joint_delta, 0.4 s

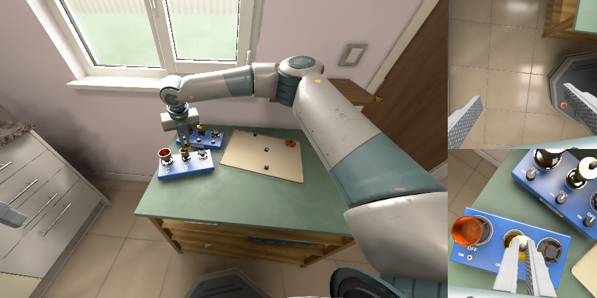R joints 101 7 -100 88 -92 77 70, 654 73 918, 24 4 -97, 19 -98 0, 11. L joints -1 89 32 133 111 -113 47, 331 467 1025, 0 0 -100, 0 -100 0, 128. Torso joints 620. Base. Head -10 43. Camera 136 -10 1350, 71 -12 -69, -17 -99 0

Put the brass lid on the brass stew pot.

R492477501469500497488489 L500500500500501500500500 B500500500
